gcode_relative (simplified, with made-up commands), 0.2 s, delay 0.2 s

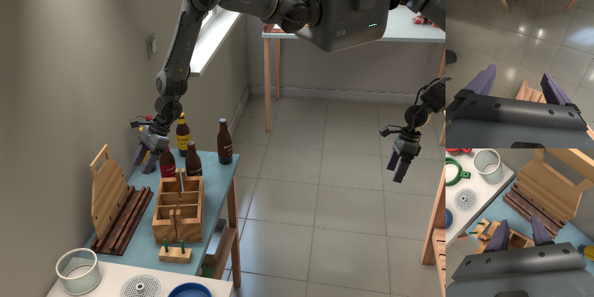R 67 -808 242, 6 -57 -82, -98 -20 7, 46. L 378 -33 122, 6 -35 -94, -81 52 -25, 94. Camera 1255 -1038 1074, -76 33 -56, 43 90 -6

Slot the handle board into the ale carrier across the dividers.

T1 G91 G1 X-15.7 Y-20.1 Z18.1 A0.9 B0.5 C8.0 S45.7
